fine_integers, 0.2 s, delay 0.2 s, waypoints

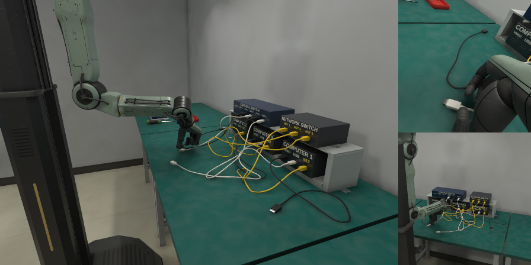R 433 49 826, -21 20 -96, 78 63 -4, 12, tips 22 34 129, 23 78 131, 8 52 89, -13 49 79. Base. Camera 207 -922 1211, 28 91 -30, 95 -30 -2
43294,4903,82596,-12353,-25726,-1342,1198,2199,3427,12908,2341,7829,13058,762,5241,8925,-1344,4857,7922,0,0,0

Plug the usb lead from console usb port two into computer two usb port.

42814,5792,79807,-12147,-26471,-1029,1325,2106,3439,12810,2255,7871,13070,838,5335,8787,-1343,4824,7881,3,0,5
